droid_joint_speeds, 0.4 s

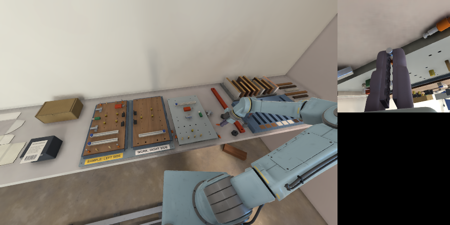R joints 69 57 59 114 -49 55 -88, 462 -150 28, -3 40 -92, -98 16 10, 4. Torso joints 488. Base. Head 2 49. Camera 18 186 656, 65 2 -76, 3 -100 0

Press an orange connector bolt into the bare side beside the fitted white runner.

[-0.67, -0.36, -0.20, 0.08, 0.18, 0.47, 0.97, 1.00, 0.000, 0.000, 0.000, 0.000, 0.00, 0.00]
